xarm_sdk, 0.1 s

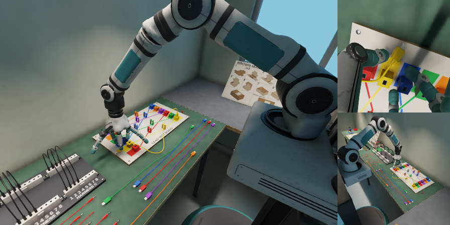R 618 134 817, -10 4 -99, 76 -64 -10, 55, tips 0 -24 146, 112 -36 129, 14 20 147, -34 46 147, -111 -36 129. Base. Camera 162 532 1367, 41 -74 -54, -85 -52 7
arm.set_servo_cartesian([617.5, 133.5, 816.9, -174.3, 1.7, 49.8])
arm.set_gripper_position(295)
arm.move_thumb(0.0, -24.4, 146.3)
arm.move_index(112.0, -36.3, 129.0)
arm.move_middle(14.2, 20.1, 146.8)
arm.move_ring(-33.8, 46.3, 146.5)
arm.move_little(-111.3, -36.4, 129.3)
base.move(0.0, 0.0, 0.0)

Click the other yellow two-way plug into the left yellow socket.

arm.set_servo_cartesian([617.6, 133.5, 816.9, -174.3, 1.7, 49.8])
arm.set_gripper_position(294)
arm.move_thumb(0.0, -24.3, 146.3)
arm.move_index(111.6, -36.2, 128.7)
arm.move_middle(14.2, 19.9, 146.8)
arm.move_ring(-33.7, 46.5, 146.2)
arm.move_little(-112.3, -36.8, 128.9)
